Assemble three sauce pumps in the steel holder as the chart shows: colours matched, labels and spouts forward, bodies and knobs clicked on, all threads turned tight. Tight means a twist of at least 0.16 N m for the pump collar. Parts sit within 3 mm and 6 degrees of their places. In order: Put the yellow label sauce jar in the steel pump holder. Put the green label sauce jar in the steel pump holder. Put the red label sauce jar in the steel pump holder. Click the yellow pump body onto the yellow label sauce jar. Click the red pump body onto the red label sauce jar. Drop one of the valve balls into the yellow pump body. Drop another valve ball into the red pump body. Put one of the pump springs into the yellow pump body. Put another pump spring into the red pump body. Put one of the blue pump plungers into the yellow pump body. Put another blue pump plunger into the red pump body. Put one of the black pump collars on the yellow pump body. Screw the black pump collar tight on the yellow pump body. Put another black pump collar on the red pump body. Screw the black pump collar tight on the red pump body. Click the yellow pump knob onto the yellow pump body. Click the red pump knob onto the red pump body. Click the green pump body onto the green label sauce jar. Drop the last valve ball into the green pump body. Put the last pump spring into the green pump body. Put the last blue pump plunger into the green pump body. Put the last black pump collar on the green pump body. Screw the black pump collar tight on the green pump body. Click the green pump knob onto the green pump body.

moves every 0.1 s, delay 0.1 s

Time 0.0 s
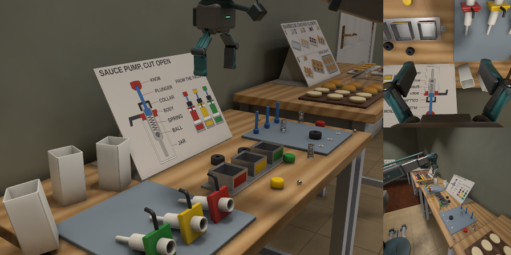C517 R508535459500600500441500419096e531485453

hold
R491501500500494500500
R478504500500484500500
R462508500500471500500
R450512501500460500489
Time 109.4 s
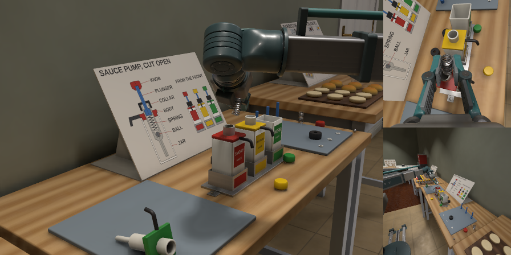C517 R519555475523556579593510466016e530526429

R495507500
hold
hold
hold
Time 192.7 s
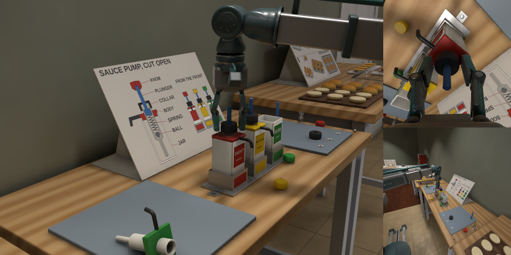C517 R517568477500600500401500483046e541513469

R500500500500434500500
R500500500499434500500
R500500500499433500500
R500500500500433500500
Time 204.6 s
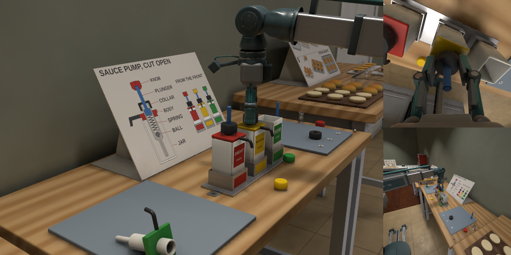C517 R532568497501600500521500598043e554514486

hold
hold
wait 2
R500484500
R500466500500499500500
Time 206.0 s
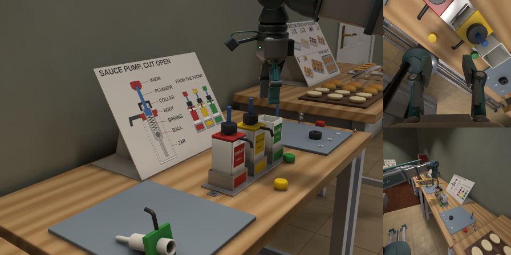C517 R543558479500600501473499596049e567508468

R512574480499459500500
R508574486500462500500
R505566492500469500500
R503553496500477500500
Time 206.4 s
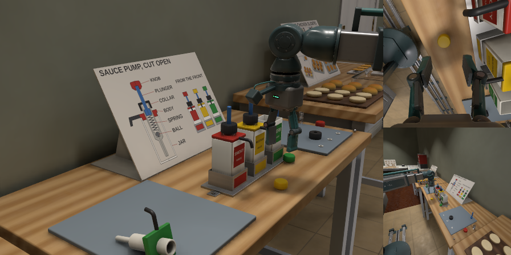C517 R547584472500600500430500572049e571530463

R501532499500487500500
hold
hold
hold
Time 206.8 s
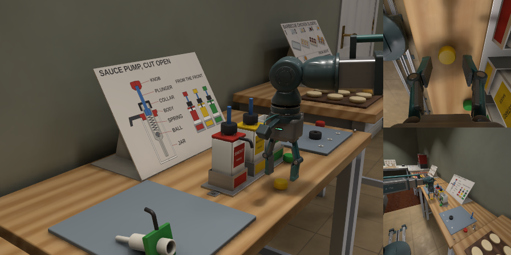C517 R548595471500600500420500560050e571537463

R500509500
R500517499499500501500
R500520499
R500515500
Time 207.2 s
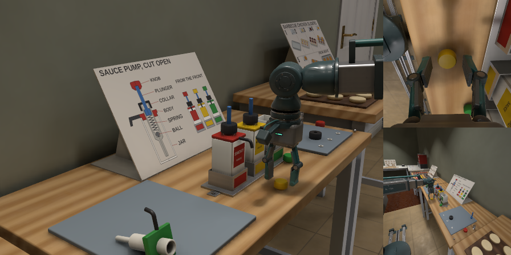C517 R548600471500600500420500560049e571540463

hold
R500503500
hold
R500500500500499500460
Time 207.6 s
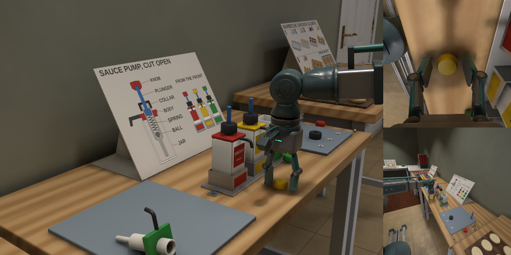C517 R548602471499600499420500560049e571542463

R500500500500499500460
R500500500500500500460
R500500500500500500460
hold
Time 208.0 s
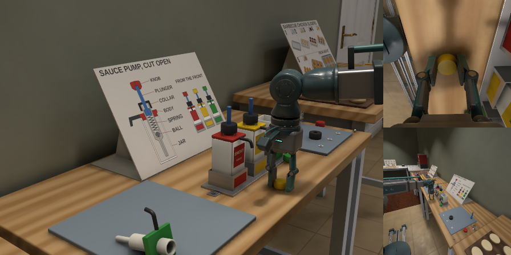C517 R548602471499600499420500559031e571542463

hold
hold
hold
R500483500
R499465501
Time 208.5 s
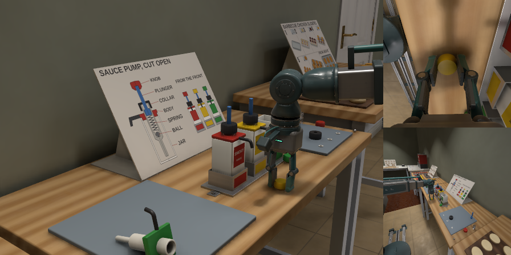C517 R548602471499600499419500559030e571541463

R497445504
R495435508
R492430514
R489429520
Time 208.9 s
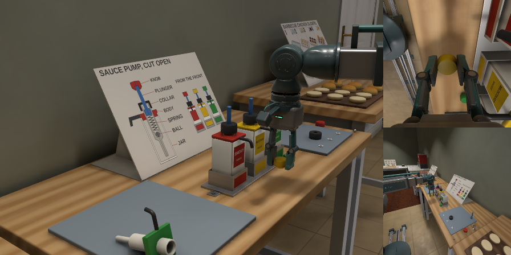C517 R546582473499600499419500559030e570523465

R484432526
R480435532
R477440538
R475446542
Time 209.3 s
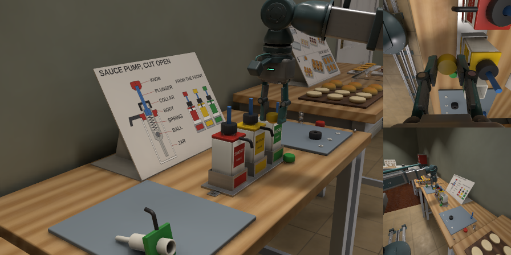C517 R541558482499600499419500559030e563503475

R477459540
R481473533
R488487520
R494495509
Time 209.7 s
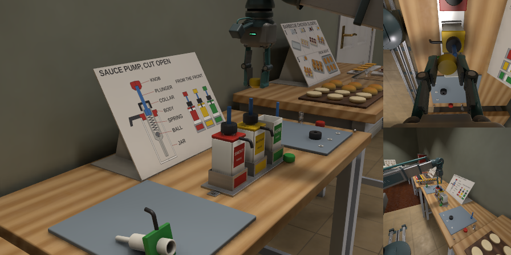C517 R533544495499600499419500559030e554493486

hold
hold
hold
R501512501500501500500
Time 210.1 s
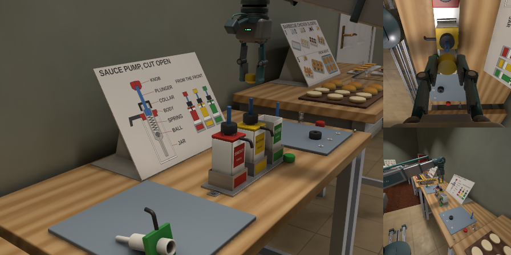C517 R532543497499600499419500559030e554493486

R501523501
R501526501
R500520501
R500515500
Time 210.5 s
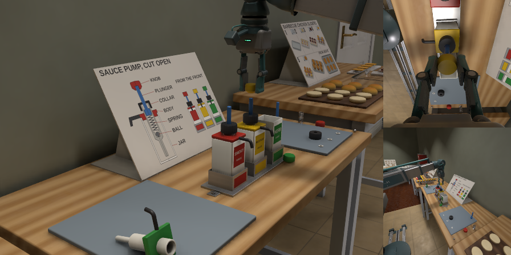C517 R532551497500600499420500560030e554499487

R500511500
R500507500
hold
hold
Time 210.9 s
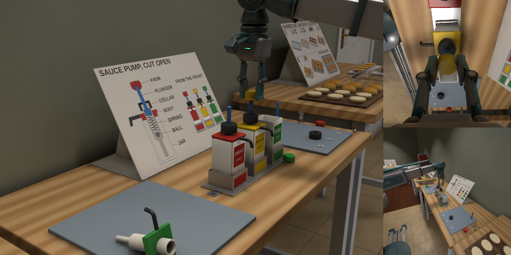C517 R532554497499600499420500560030e555502486

hold
R500506500
R500511500
R500512500
R500511500
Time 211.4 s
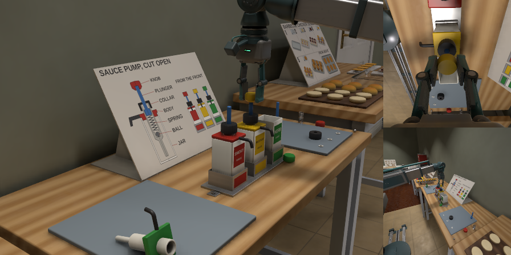C517 R532556497499600500420500560030e555503486

hold
R499509500
R499501500
R500493500500500500500
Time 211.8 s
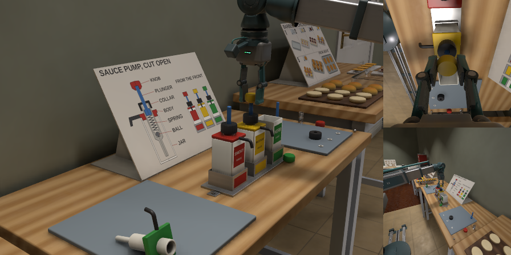C517 R532557497499600499420500560030e555504486

R500488500
R501484500
R500487500
R499491500
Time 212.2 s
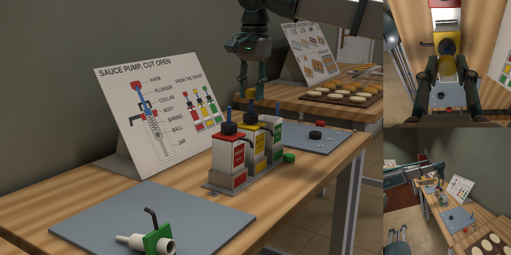C517 R532553497499600499420500560030e555500486

hold
hold
hold
hold
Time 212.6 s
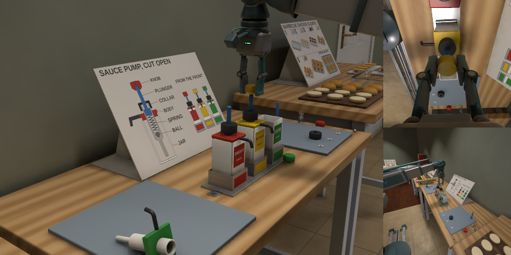C517 R532551497499600499420500560030e554499486

R500506500
R500512500
R500514500
R500510500500500500516
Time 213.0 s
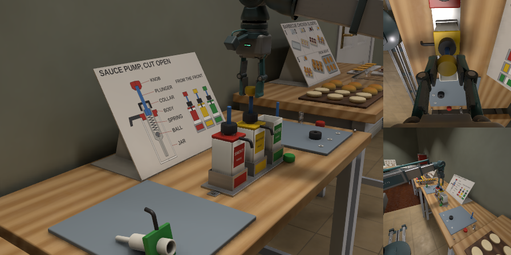C517 R532554497499600499420500560030e555502486

R501506500
hold
hold
hold
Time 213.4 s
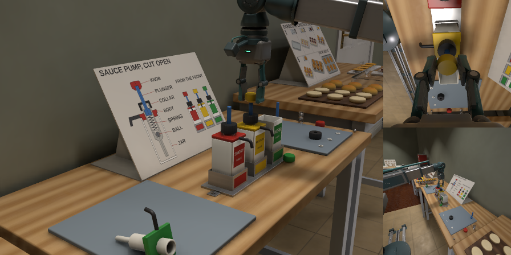C517 R532556497499600499420500560045e555503486

hold
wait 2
R500486501
R502474503
R511469514
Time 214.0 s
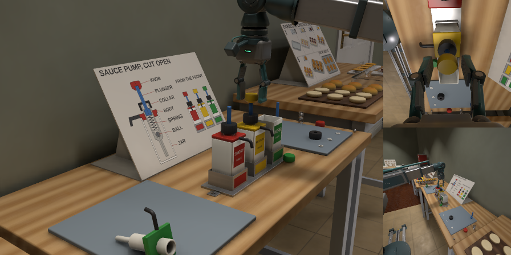C517 R532553497499600499420500560046e555500487

R522474528500500500504
R533486543
R540496552
R544506555
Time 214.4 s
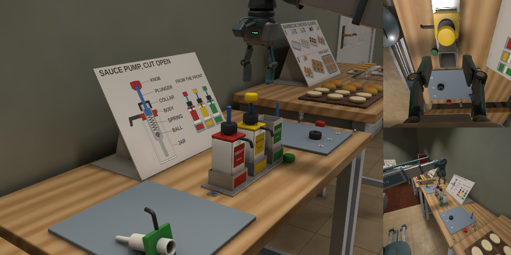C517 R540545508499600499420500560050e563494498

R545512556
R545516556
R544518556
R544520556
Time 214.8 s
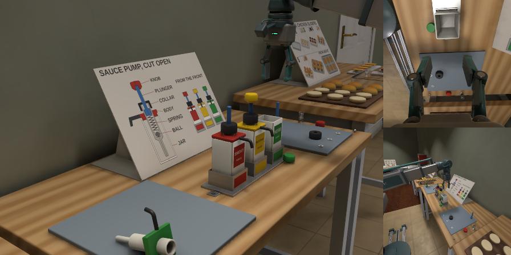C517 R556549528499600499420500560050e577499515

R544522555501500499500
R543524554
R543525554
R542526554
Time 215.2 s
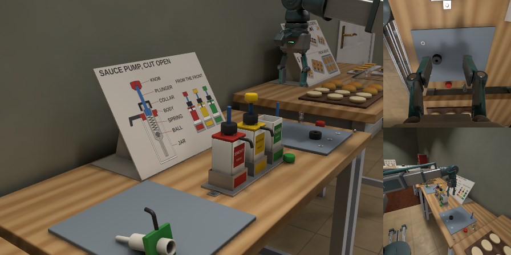C517 R572557548500600499420500560050e590506532

R542527554
R542530553
R541531552
R541533551
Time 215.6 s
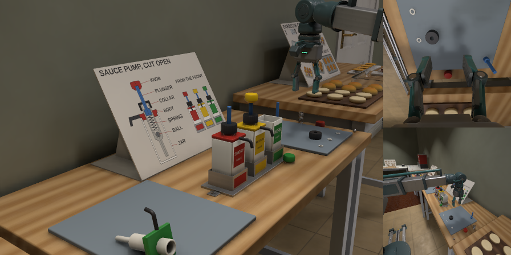C517 R587568568500600499420500560050e602515549

R540535550
R538540547
R534543543
R526542533
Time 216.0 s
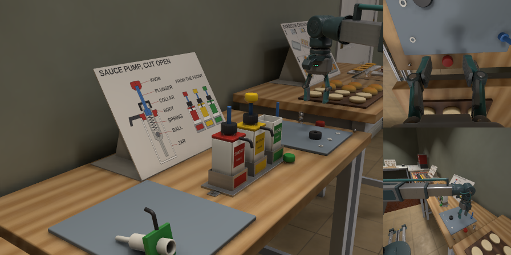C517 R600581586500600499420500560050e613526565

R517536521
R508523510
R503510504
R501503501
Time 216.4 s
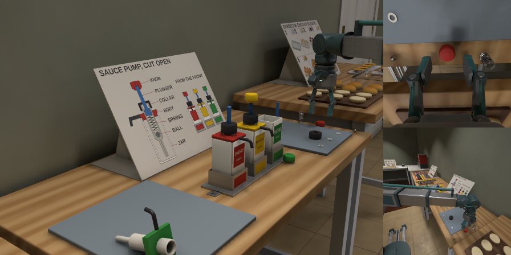C517 R606592593500600499420500560050e616534570

hold
hold
R500508499501500500500
R500516499
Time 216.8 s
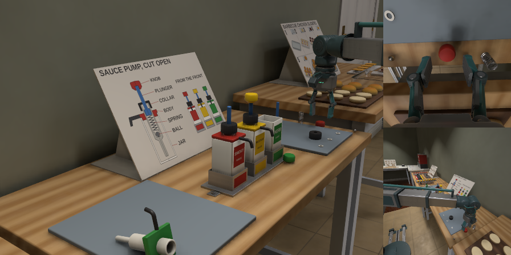C517 R606593593500600500420500560050e616536570

R500521499
R499519500
R500515500
R500510500
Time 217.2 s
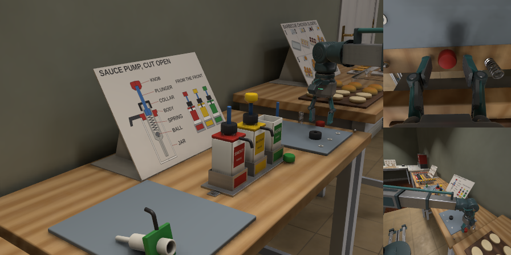C517 R606599593500600501420500560050e616540570

hold
hold
hold
R500500500500500500460
R500500500500499500460
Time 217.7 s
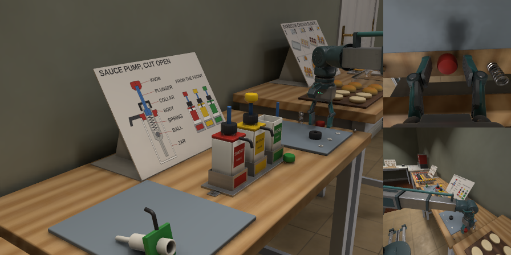C517 R606602593500600501420500560050e616543570

R500500500500499500460
hold
R500500500500500500460
hold
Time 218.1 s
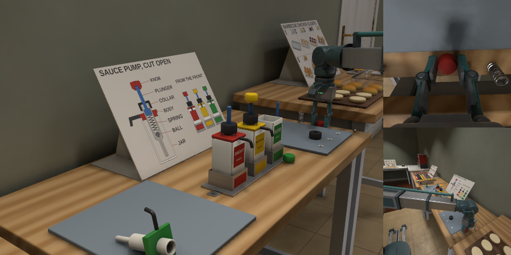C517 R606602593500600501420500559031e616543570

hold
hold
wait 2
R498484498
R495467494
